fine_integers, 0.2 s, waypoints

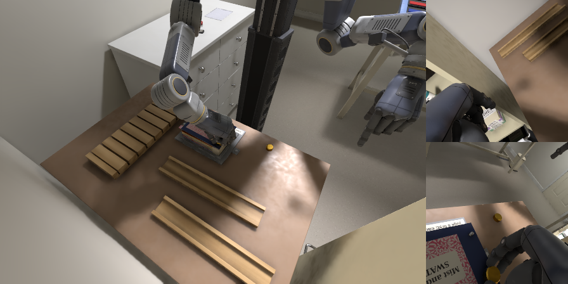R 421 151 69, -3 3 -100, -66 75 4, 16, tips 15 32 124, 24 62 125, 6 62 125, -9 40 60, -21 40 54. L 230 470 190, 0 0 -100, -99 -11 0, 63, tips 15 7 124, 15 -99 126, 6 -44 74, -10 -40 66, -21 -39 59. Base. Camera 742 383 571, -48 -38 -79, -63 77 1
42078,15112,6866,11015,-29241,-531,1555,1491,3155,12404,2449,6183,12528,578,6238,12523,-935,3982,5966,-2075,3995,5398,22990,47020,18988,23329,-20986,49,6279,1518,651,12438,1481,-9905,12578,619,-4351,7388,-952,-3996,6592,-2141,-3914,5929,0,0,0

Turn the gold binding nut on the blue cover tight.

42019,15113,6693,8684,-30004,-669,62,1880,6091,11160,2145,4620,11944,532,4636,11776,-940,3986,5780,-2066,3983,5280,22998,47040,18977,23332,-20988,60,6289,1530,643,12441,1479,-10014,12575,620,-4352,7399,-958,-4047,6545,-2160,-3890,5909,0,2,0
